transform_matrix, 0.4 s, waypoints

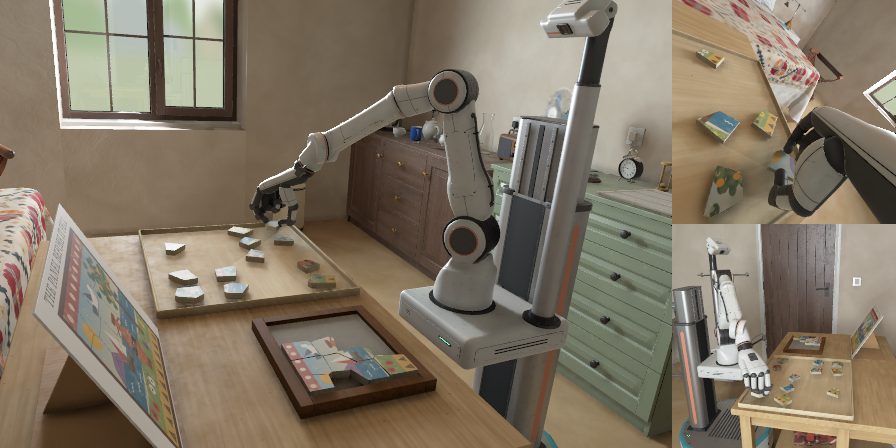R 413 -484 33, 1 -3 -100, 68 -73 3, 18, tips 24 39 155, 25 92 157, 9 62 98, -14 58 87, -31 57 79. Base. Camera 931 988 529, -42 -86 -30, -90 43 7
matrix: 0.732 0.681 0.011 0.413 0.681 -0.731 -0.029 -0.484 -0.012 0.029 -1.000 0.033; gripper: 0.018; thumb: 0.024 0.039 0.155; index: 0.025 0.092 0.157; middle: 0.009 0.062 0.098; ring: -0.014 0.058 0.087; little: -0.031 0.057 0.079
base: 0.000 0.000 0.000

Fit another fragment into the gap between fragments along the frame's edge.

matrix: 0.732 0.681 0.010 0.413 0.681 -0.731 -0.028 -0.484 -0.011 0.028 -1.000 0.044; gripper: 0.002; thumb: 0.024 0.048 0.152; index: 0.025 0.085 0.154; middle: 0.009 0.063 0.094; ring: -0.014 0.060 0.084; little: -0.030 0.058 0.076
